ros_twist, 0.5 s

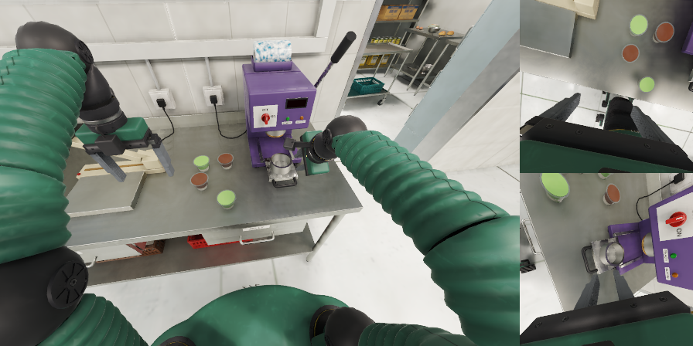R 496 -208 206, 58 0 -82, 82 0 58, 32. L 451 232 277, 0 0 -100, 0 -100 0, 110. Base. Head -9 48. Camera 110 -12 610, 66 -10 -74, -16 -99 0

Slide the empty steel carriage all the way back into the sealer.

right_twist: {linear: {x: -0.018, y: 0.037, z: -0.171}, angular: {x: 0.00, y: 0.00, z: -0.02}}
right_gripper: {position: 0.032}
left_twist: {linear: {x: 0.000, y: 0.000, z: 0.000}, angular: {x: 0.00, y: 0.00, z: 0.00}}
left_gripper: {position: 0.110}
cmd_vel: {linear: {x: 0.000, y: 0.000}, angular: {z: 0.000}}
head: {pan: 0.00, tilt: 0.00}
